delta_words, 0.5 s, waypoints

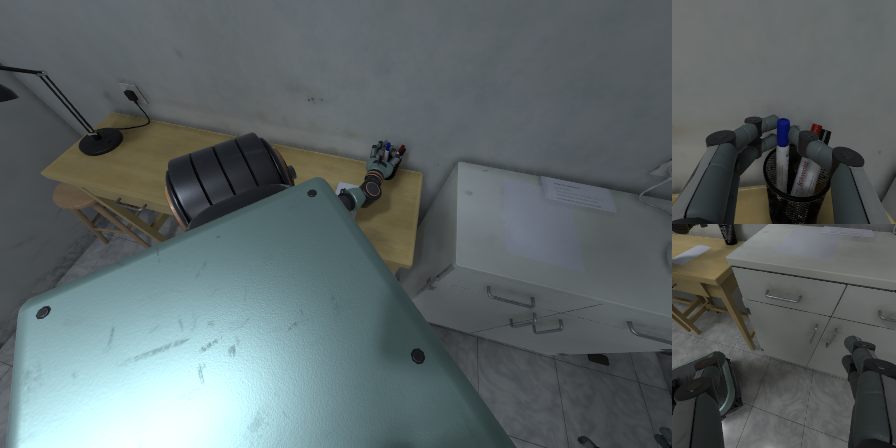R 548 594 -131, -3 61 79, 100 -4 6, 126, tips 0 -75 146, 12 74 147, -12 74 147. L 187 606 670, 39 4 92, 92 2 -39, 7, tips 0 12 144, 12 -13 146, -12 -13 146. Camera 741, 0 86 50, 100 0 0

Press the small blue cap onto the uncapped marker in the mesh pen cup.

R right 0 tipaway 0 L down 10 away 2 tipnear 4 tipleft 1 close 7t500471482i500524488m500524488
